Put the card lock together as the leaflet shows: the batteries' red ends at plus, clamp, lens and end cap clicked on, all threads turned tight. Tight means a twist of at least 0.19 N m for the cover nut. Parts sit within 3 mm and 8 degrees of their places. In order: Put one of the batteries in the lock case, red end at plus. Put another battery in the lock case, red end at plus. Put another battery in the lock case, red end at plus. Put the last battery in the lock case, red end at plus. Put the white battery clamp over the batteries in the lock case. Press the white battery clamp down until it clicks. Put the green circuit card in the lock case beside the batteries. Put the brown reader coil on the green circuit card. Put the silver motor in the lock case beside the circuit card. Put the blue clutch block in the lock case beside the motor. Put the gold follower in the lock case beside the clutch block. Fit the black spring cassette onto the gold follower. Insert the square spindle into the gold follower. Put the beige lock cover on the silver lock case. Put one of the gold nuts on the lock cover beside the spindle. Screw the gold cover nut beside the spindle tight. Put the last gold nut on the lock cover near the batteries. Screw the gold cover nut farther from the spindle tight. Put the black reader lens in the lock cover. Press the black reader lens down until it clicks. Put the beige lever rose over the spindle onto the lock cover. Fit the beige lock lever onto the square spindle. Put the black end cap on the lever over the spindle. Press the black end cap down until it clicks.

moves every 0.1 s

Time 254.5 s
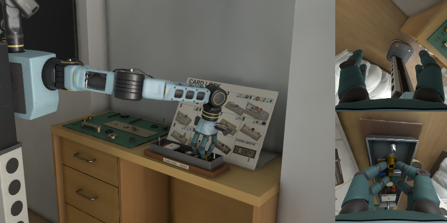C516 R526641602483598505440493421015t519485631i519516631m481507629r481490629e465573575 L316591728500600500600500492112t519566631i519434631m481434631r481566631e248566710

Rt500503499i500495499
Rt500501500i500498500
Rt500499500i500501500m500501500r500499500
Rt500496500i500503500m500504500r500496500
Rt500495500i500505500m500506500r500494500
hold
Ri500502500m500508501r500495501
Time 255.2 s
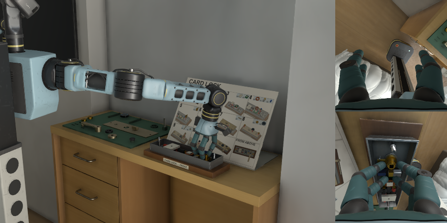C516 R526641602483598505440493421023t519481631i519520631m481512629r481485629e465573575 L316591728500600500600500492112t519566631i519434631m481434631r481566631e248566710

Rm500507501
R499498500t500499500
R500495499m500504501r500497501
R501490499m500503501
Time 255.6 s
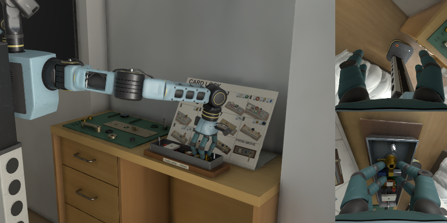C516 R527641602483598505440493421025t519480631i519521631m481518630r481482630e465573575 L316591728500600500600500492112t519566631i519434631m481434631r481566631e248566710

R502482498r500497501
R503476499m500502501
R502479499
R501486499i500501500
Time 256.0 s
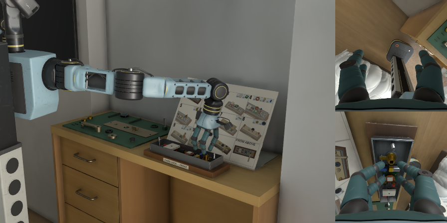C516 R528635601483598505440494421025t519479631i519521631m481520631r481480631e465573575 L316591728500600500600500492112t519566631i519434631m481434631r481566631e248566710

hold
hold
hold
R489495510500495499500t500499500i500501500m500501500r500499500
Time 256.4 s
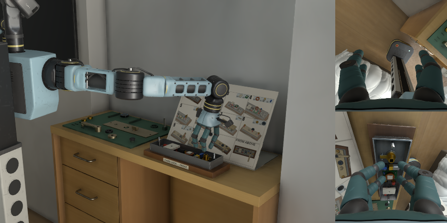C516 R528633601483598505440494420026t519479631i519521631m481521631r481479631e465573576 L316591728500600500600500492112t519566631i519434631m481434631r481566631e248566710

R477491521500489499500
R462489536500481498500e487500482
R451490546500475498500t500499500m500501500r500499500e487501484
R444492553500471497500e489502487
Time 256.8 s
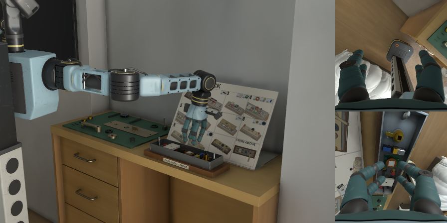C516 R516630613485599501458494410028t519478631i519522631m481522631r481478631e461572571 L316591728500600500600500492112t519566631i519434631m481434631r481566631e248566710

R441495556500470497500
R440496557501470498500
R439498557501470498500
R439498557501470499500
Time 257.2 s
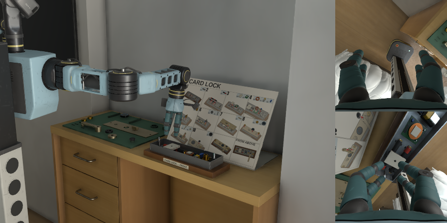C516 R497629631489599496490495401028t519478631i519522631m481522631r481478631e460572570 L316591728500600500600500492112t519566631i519434631m481434631r481566631e248566710

R439499557501469498500
R439500556502469499500
R440501556502469499500
R439502556502470499500
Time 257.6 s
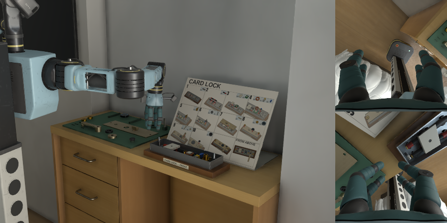C516 R478630649493600494524496403028t519478631i519522631m481522631r481478631e465572576 L316591728500600500600500492112t519566631i519434631m481434631r481566631e248566710

R440502556503470499500
R439503557503470499500
R440504556503470499500
R439505556503470499500e520504568 Le500500499
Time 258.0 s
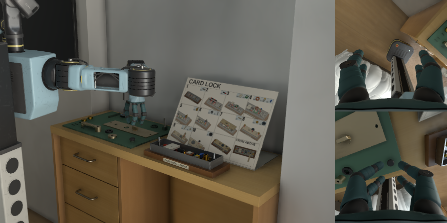C516 R459631668497600494554497416028t519478631i519522631m481522631r481478631e473574593 L316591728500600500600500492112t519566631i519434631m481434631r481566631e248566710

R440506556504469499500
R440507556504469499500
R441509554504470499500
R447512549504473500500
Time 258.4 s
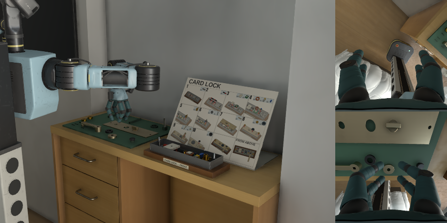C516 R440633686500600497579498439028t519478631i519522631m481522631r481478631e477575617 L316591728500600500600500492112t519566631i519434631m481434631r481566631e248566710

R455514540503478500500
R469514528503485501500
R480513517502490501500
R490510508
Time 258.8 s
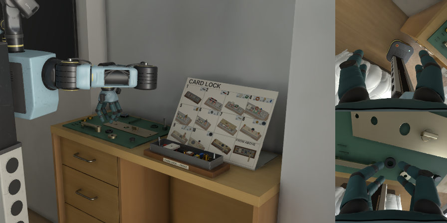C516 R430638695500600499589499454028t519478631i519522631m481522631r481478631e475578633 L316591728500600500600500492112t519566631i519434631m481434631r481566631e248566710

R496508502
R499505500
hold
hold
